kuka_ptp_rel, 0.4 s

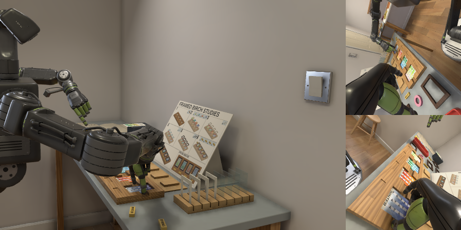R joints 71 61 -83 113 103 -52 -51, 404 -155 31, 12 4 -99, -3 100 4, 47, tips 15 4 124, 15 90 126, 6 43 74, -10 40 66, -22 39 59. L joints 56 109 -52 126 136 -58 -94, 318 334 171, 44 -3 -90, 8 100 1, 64, tips 15 7 124, 15 -100 125, 6 -44 75, -10 -40 66, -22 -39 59. Torso joints 344. Base. Camera 19 -1223 461, 42 89 -16, 91 -42 3

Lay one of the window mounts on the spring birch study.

R: PTP_REL {A1 2.74, A2 2.79, A3 2.97, A4 3.00, A5 0.48, A6 -1.90, A7 0.85}
R: GRIP(52.8)
R: SET_thumb({thumb_x -0.1, thumb_y -3.9, thumb_z 0.0})
R: SET_index({index_x 0.0, index_y 4.2, index_z 0.0})
R: SET_little({little_x 0.8, little_y -0.2, little_z 1.2})
L: GRIP(63.4)
